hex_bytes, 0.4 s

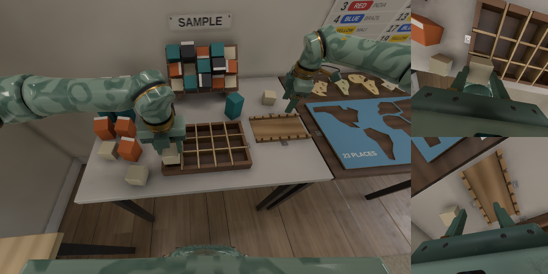R 304 426 452, 0 100 1, -15 1 -99, 61. L -106 421 249, 0 100 0, 100 0 9, 48. Base. Camera 527, 0 82 57, 100 0 0

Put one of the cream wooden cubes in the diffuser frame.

80080080080080080071F7F9801888800800800A7E800800800
